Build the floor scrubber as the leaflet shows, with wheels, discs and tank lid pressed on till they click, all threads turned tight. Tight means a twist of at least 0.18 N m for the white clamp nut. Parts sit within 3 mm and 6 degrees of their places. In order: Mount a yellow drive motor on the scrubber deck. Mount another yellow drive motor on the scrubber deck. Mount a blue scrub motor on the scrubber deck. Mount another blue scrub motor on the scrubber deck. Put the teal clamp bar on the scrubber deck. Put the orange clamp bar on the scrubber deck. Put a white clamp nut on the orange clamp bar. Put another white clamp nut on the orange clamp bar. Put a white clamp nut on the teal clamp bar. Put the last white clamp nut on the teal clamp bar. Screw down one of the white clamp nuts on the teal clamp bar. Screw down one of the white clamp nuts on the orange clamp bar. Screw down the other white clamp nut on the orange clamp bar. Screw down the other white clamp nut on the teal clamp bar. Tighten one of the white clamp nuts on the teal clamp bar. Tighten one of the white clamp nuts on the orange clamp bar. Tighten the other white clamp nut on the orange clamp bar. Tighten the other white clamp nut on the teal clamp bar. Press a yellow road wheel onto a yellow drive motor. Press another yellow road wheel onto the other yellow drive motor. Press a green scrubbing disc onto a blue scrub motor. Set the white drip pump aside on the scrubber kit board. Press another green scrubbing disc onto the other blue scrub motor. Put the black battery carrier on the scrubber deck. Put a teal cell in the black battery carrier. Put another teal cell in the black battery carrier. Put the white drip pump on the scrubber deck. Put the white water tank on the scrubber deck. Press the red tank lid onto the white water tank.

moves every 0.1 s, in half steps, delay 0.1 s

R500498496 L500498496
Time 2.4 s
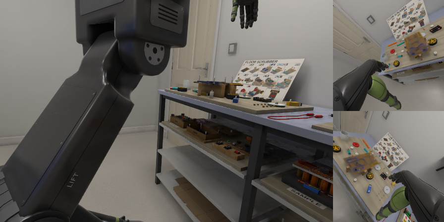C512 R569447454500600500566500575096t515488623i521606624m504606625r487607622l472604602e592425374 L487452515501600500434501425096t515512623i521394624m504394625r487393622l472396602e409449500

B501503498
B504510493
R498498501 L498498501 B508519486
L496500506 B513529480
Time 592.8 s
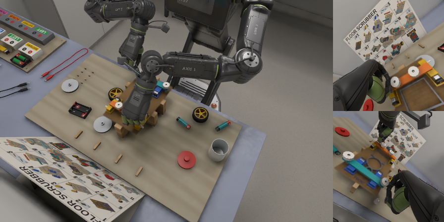C558 R473671412500600499450499413000t517541605i521551607m507545563r490543556l478542551e429651479 L477670352500600500550500587000t516460606i519449607m507455563r490457556l478458551e567631379

R495498459m500500499r500501499 L513500541t502491495r500499499
R522498502l500500499e507498485 L482498501m500500499l500499499
R539498557t502506497i501494496m500501498r499501498l500501499e499504506 L458498450t503491495i502508495
R533500570t502501499i500499498m500501498l500501498 L461498441t503496498i501504498m500499497r499499498l500499498
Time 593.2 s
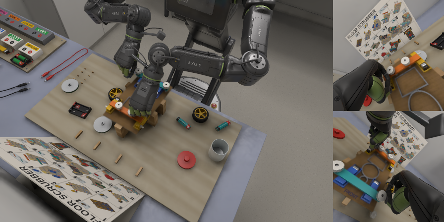C558 R471671404500600499450499413000t516542606i520550608m507545563r490543556l478541551e430649476 L480670358499600500550501587000t515459606i519450607m507455564r490457557l478458551e569632378

R517500543i500497498m500500501r500499501l501500501 L489496470t502499499i500501499m500500499r499500499l501500499
R494498497t502505497i500494496m500499503r500499502l501499502 L523496510t503495498i501504498m500501502r500501501l501501502
R469498452t502508496i501492495m500499502 L543496546t503491495i502507495m500501503r500501502
R471498440i500491495l500499500 L535498555t503490495i502508495m500500501r500500501l500500501
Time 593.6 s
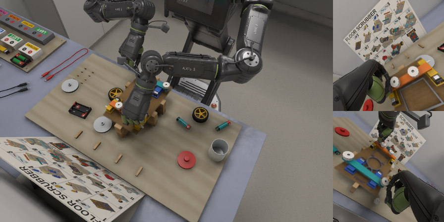C558 R474672412500600499451499413000t517541605i521551607m507545563r490542556l478542551e429650479 L477670352500600500550500587000t516460606i519450607m507455562r490457556l478458551e567631379

R493496458m500500499r500501499l500500499 L512500538t502490495
R520498503 L484500501m500499499r500500499l500500499
R537500557t502506497i501494496m500501498r500501498l500501499 L457498452r500500499
R533500570t502501499i500499498m500501498r500501498l500501498 L461496441t502495497i501504497m500499497r500499498l500499498e458484507
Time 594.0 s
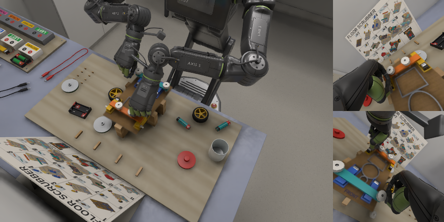C558 R471671404500600499450499413000t516542606i520550608m507545563r490543556l478541551e430649476 L481670358500600500550500587000t516459606i519450607m507455563r490457557l478458552e570633378

R517500543t502501499i499496497m500500501r500500501l501500501 L489494468t501499499i500501499m500500499r500499499l500500499
R494498497t502505497i499493496m500499503r500499502l501499502 L521494510t502495497i501504497m500501502r500501501l501501501
R471496453t502508495i501491494m500499502e492484497 L543496546t502492495i501507495r500501502l501501502
R471498440t502508496i501491495r499500500l500501500 L537500557t502490495i502508495m500500501r500500501l501500501
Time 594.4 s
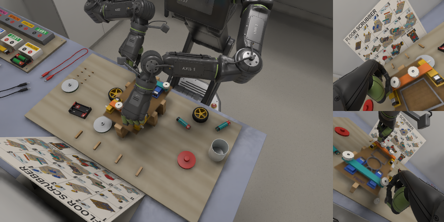C558 R473672412501600499450499413000t517542605i520551608m507545563r490543557l478541551e429651479 L477670352500600500550500587000t517460606i519449607m507455562r490457556l478458550e567631379

R493498458m500500499r500500499l500501499 L511500540
R520500503 L480500501r500499499
R537500557t502506497i500494496m500501498r500501498l500500499 L458498450m500500499
R533500570t502500499i500498499m500501498r500501498l500501498 L463496441t503496497i501504497m500499497r500499498l500499498
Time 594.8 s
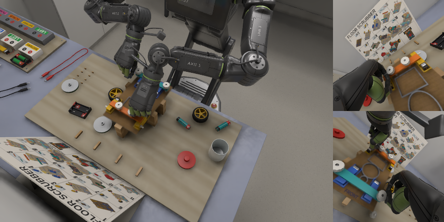C558 R471672404500600499450499413000t516542605i521551608m507545563r490543556l478542551e430649476 L480670358500600500550500587000t515459606i519450607m507455563r490457557l478459552e569633378

R515500543t502501499i500496498m500500501r500500501l501499501 L489494470t502499499i500501499m500500499r500500499l500499499
R488498496t502505497i502493496m500499503r500499502l501499502 L521494508t503496497i501504497m500501502r500501501l500501501
R467496454t502509495i501491494m500499502 L543496546t503491495i502507495l501501502e540504490
R471496440m499500500r499500500l500501500 L537500557i502508495m500500501e536502492
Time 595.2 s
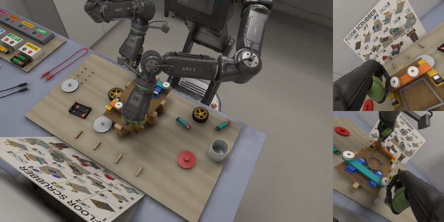C558 R473672412500600499450499413000t517541605i521551608m507545564r490543557l478541551e429651479 L477670352500600500550500587000t516460606i519449607m507455562r490457556l478458551e567632379

R495498457m500501499r500501499 L513500541t502490495r500500499l500499500
R522498502t503509496i500492495m500501499l500500499 L484498499
R537498559t503506497i500494496m500501498r500501498l500500499e498506510 L458498450l500500499
R533500572t502501499i500499499m500501497r500501498l500501498e495506519 L459496440t502493496i501506496m500499498r499499498l500500499
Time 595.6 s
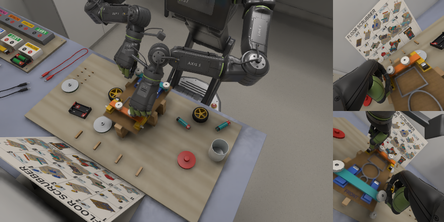C558 R471672404500600499450499413000t515542605i520550607m507545564r490543556l478542551e430650476 L481670358500600500550501587000t516459606i519449607m507455563r490457556l478458551e570632378

R515500543t503501499i501497498m500499501r500499501l501500501 L487494467t501498499i500501499l500499498
R487498496t502505497i501493496m500499503l501499502 L523496508t502496497i501504497m500500501r500500501l501500501
R463498455t502509495i501491494m500499502 L547498544t502492495i502507495
R460498449t502509496l501500500 L544500550t502491495i502509495l501501501
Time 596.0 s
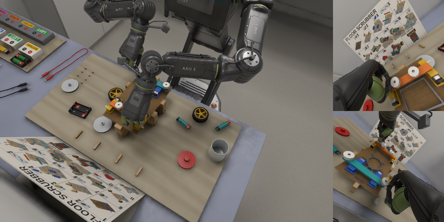C558 R473672412500600499451499413000t516541605i519551608m507545563r490543557l478542551e429650479 L477670351500600500550500587000t517459606i519449607m507455562r490457555l478458550e567631379

R480496474m500500499r500500499l500500499 L524498528
R495498495r500501499 Lm500500499r500500499
R500498502t502508496
Rt501503498i500496497m500501498r500501498l500501498 Lt502495497i501504497m500499497r500499498l500499498
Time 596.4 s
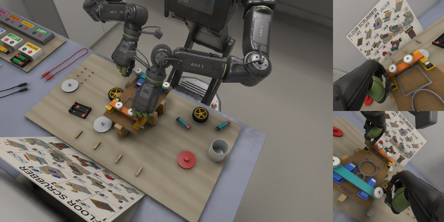C558 R468672405500600499451499413000t516542605i520551607m507545563r490543556l478541551e428649479 L483670358499600500550501587000t517459606i519450607m507455563r490457557l478459551e573633378

R511498498500502500500t501500499i499499499m500501499r500500499l500501499 L495498505500502500500t501499499i500501499m500500499r500499499l500499499
R522498488500506500500t501499499m500500502r500499501l501500502 L486496514500506500500m500501502r500500502l500500501
R535496508i500499499m500499504r500499503l501499503 L470496495i501501499m500501505r500501503l501501503
R546498554i501499499m500499504r500499504l501499503e505504497 L451498451i501501499r500502504l501502503
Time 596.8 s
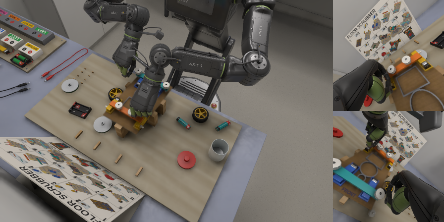C558 R470672404501600499449499414000t516540605i519551608m507545563r490543556l478542551e430649476 L482670359500600500551500586000t517460606i519449607m507455562r490457556l478458550e571633378

R539500567500500500500t502501500i501498499m500499503r500499503l501499503e490494509 L455498444m500500503l501501503
R519502544t503505498i502490495l500499501e486486510 L482494473t501498499m500500502
R492498497t502508497i502488493m500500499r500500499l500500499e489482504 L521494510500502502500t503494497i500504498r500500501l500500501
R471496455t501507497m500500497r500501497e492482501 L543496548t503491495i501507496m499500500r500500499l500500499
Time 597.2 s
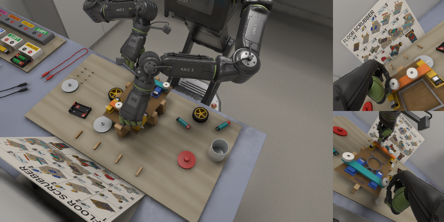C558 R475672413500600499447499415000t517542604i521553608m507544567r490542560l479540554e429648477 L475670350500600500552500585000t515461606i520449607m507456567r490459560l479460554e565631379

R473496443l500501498 L539498557t502491495i501508495m500500498r499499498l500499498
R495498459t502508496m500501498r499501498 L514498539m500500497r499499497
R518500501m500501498l500501499 L482500499m500500497l500499498
R537498555t502506497i502494496m500501498r500501498l500501498e499506504 L453500454t502490495i501508495m500499498r500499498
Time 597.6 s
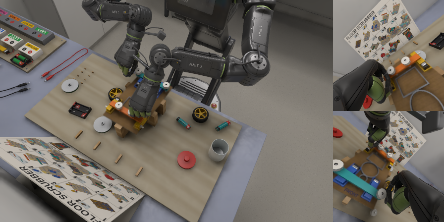C558 R471672404500600500448500415000t516541605i519551607m507544564r490543557l478541552e429646475 L481670359499600500552501585000t516460606i520449607m507456565r490458558l478459553e571633378

R537500569t503504498i502495497m500501498r500501498e492496511 L457496444t502495498i501503498m500500497r500499498l500499498
R523502542t502502499i501492496e486486510 L482494473t501499499i500500499m500499498l500500499
R503498496500496498500t502505497i498491495m500500501r499500500l501500500e491484503 L520494512t503496498i500503498m500500501r500500501l501501501
R475498455t502507496i499492495m500499501r500500501e494486499 L543496546t503492496i500507496e538502490
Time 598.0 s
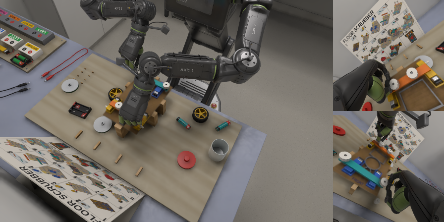C558 R474672413501600498447499415000t517542605i523551607m507546562r490544555l478542550e427645477 L475670350500600501553500585000t515459605i521450607m507455562r490457556l478458551e565632379

R473498443t502508496i499492495e502490490 L537498555i501508496r500500501
R493498458e507492481 L511498540t503491495i500508495m500500499r500500499l500500499
R520498503e509502485 L480498501t503491495m500500499l500499499
R539500557t503506497i501494496m500501499r500500499l500500499e504512503 L453498454
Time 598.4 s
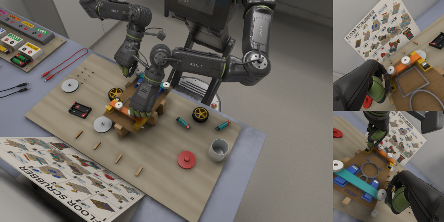C558 R471672404501600500448500415000t516541605i520550608m507545563r490544556l478542550e427642475 L481670359499600500552501585000t515459606i519450607m507455564r490457557l478459552e571632378

R537500569t503500500i500499499m500501498r500501498 L455496444
R523502542t502500499i499495497m500500501r500499501l500499501 L484494473
R500498498t501504497i499492495m500499503r500499502l501499503 L521494510
R473496457t502508496i501490494m500499502l501499502 L545496546
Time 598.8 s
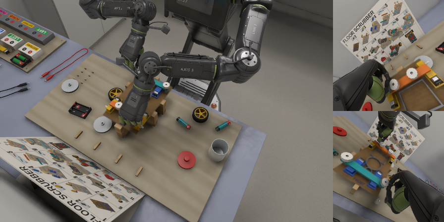C558 R475672413501600499448499415000t517542605i520552608m507546562r490544555l478542550e427644477 L475670350500600501553500585000t515459606i520450607m507455563r490457556l478458551e565631379

R471498444 L538500553
R493500458m500500499r500500499l500501499 L512500538
R518500501 L480498499
R537498557t502506497i501494496m500501498r499501498l500501499 L453498456
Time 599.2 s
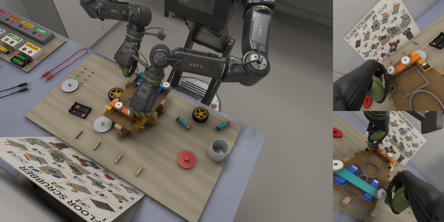C558 R471672404501600500448500415000t516541605i519551608m507545564r490543557l478541552e427643475 L481670359499600500552501585000t515459606i520450607m507455563r490457556l478458551e571633378

R539500571t503500499i501498498m500501498r499501498l500501498 L456496446t503495498i500504498m500499498r500499498l500499498
R521500544t503501499i501495497m500500501r500500501l501499501e494500511 L482494473t503499499i500501499m500500499r500499499l500500499
R490498498t502505497i502491495m500499503r500499502l501499502 L519494507t504495497i501504497m500501502r500500502l501501502
R467498456t502508496i502491495m500499502 L543496544t504491495i502508495e540504490
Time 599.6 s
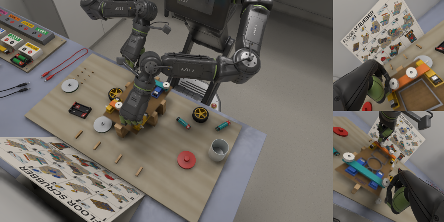C558 R475672413501600499448499415000t517541605i519552608m507545562r490543555l478542550e427645477 L475670351500600501553500585000t515459606i519450608m507455562r490457555l478457550e565632379

R471498442t502509496i502491495r500500499l500501500 L537498555t503490495m500500501r500500501l500500501e536500492
R495496459m500500499l500500499 L513500541e511500498
R522498504i502491494m500501499l500500499 L482498499m500499499r500500499l500500499
R539500555 L455498454
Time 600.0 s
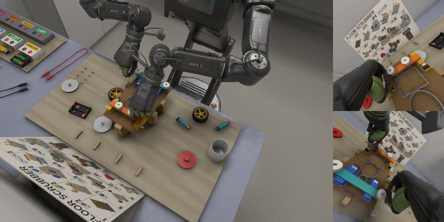C558 R471672404501600500448500415000t516542606i519551608m507544564r490543556l478542551e427643475 L481670359499600500552501585000t516459606i519450608m507455564r490457557l478458552e571632378

R539500569t504505496i502493495m500501498r500501499l500501499 L457496444t502493496i501506496m500499498r500499498l500500499
R521502544t503504498i501492496 L483496471t502498499i501501499l500499498
R490498496t503507495i503489493m500500499 L519494509t503496497i501503497m500501502r500501501l501500501
R467498456i502490494m500500501l501500501 L541496545t503492495i502506495l501501502
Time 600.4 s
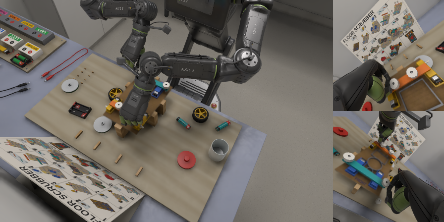C558 R475672413501600499448499415000t516542605i519552608m507546562r490543555l478542550e427645477 L475670350500600501553500585000t516460606i519450608m507454562r490456555l478458550e565631379

R469498444i502491494 L537498555t502490495i501508495m500501502l501501501
R494498461e508490479 L514498539m500500499r499499500
R522498502 L482498499r499499499
R539498555 L453500456m500499499l500499499e448488510
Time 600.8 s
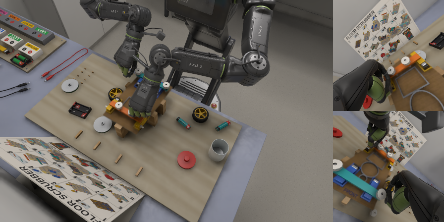C558 R471672404501600500448500415000t516541605i519551608m507546562r490544555l478542551e427643475 L481670359499600500552501585000t516459606i520449608m507456564r490458557l479459552e571633378

R537500569t503504498i501495497m500500498r500501499l500500498 L454498446t502496497i501503497m500499498r500499498l500499498e454482509
R521502544t503502499i501495497m500499500r499500500l500499500 L482494473t501500499i499500499m500499500r500500499l500499500e479490503
R490498498t502505497i502491495m500499502r500499502l500499501 L521494510t502497498i500502498m500501503r500501502l501501502
R464496460t503508496i502490494r500499502 L547496544t503493496i501507496
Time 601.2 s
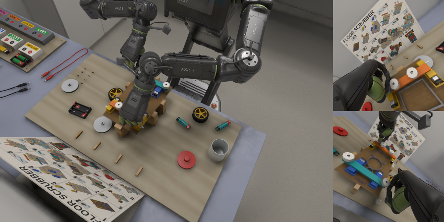C558 R475672413501600499448499415000t516542605i519552608m507545562r490544555l478542550e427644477 L475670350500600501553500585000t516459606i520450607m507455562r490457555l478458550e565631379

R462496451m500500501r500500501 L545498548t503491495i502508495m500500501r500500501l500501501
R478498474t502509495r500500499 L524500526i502509495m500500499r500499499l500500499
Rm500500499 Ll500499499
Rt502507497i502493496m500501498r500501498l500501499 Lm500500499
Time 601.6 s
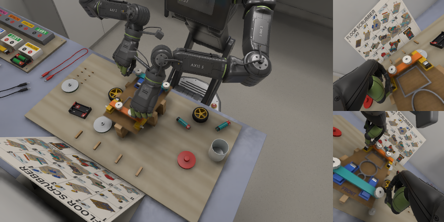C558 R469672405501600499448500415000t516541606i519551608m507545564r490543556l478541551e426643478 L482670358499600500553501585000t516459606i519450607m507455564r490457557l478459552e573633378

Rt502501499i501498498m500501498l500501498 Lt502495497i501504497m500499497r500499498l500499498
R509498497t501500500i500499499m500500501r500500501l501500500 L497496506t502499499i501501499m500499499r500500499l500500499
R519498485i501499499m500499503r500498503l501499503 L489498514m500500502r500501501l501501501
R532498505m500499504r500498504 L474498496i500500499m500501504r500502503l501501503
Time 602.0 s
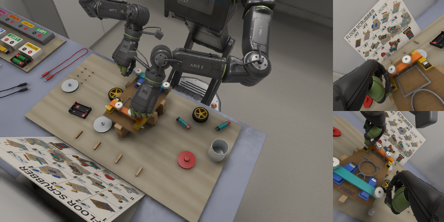C558 R469672405501600499448500415000t517541606i519551608m507545562r490544555l478542550e426643477 L482670358499600500553500585000t516460606i520450607m507455562r490456555l478458550e572633378

R544500554t501500499m500499504r500499503l501499503e504506499 L453498454i500501499m500501504r500501503l501501503
R539500569t502501499i500497498r500499502l501499502 L455496444r500501503l501501503
R521502544t503505497i501489493r500500501 L485494471m500500502
R492498497t502507496i502487492m500500499r500501499l500500499 L520496512t503494497i501504498
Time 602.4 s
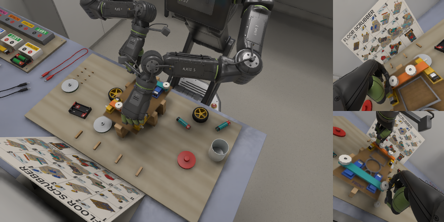C558 R475672412501600499447499415000t517541605i519554609m507544567r490542559l479540554e427644477 L475671351500600501552499585000t515461606i520449607m507456566r490458559l479460554e565631379

R469498454t502508496i502491494m500500497r500501498l500501498 L543498548t503491495i501507496m500500499r500500499l500499499e540504490
R469498442i502492495r500501497 L537498557t502491495i501508495m500500497r500499498l500499498
R493498458i502492495m500501498l500501498 L513498541t502491495r500499497
R520498501t502509496i502491495m500501498r499501498 L482500501500500498500m500499497l500499498
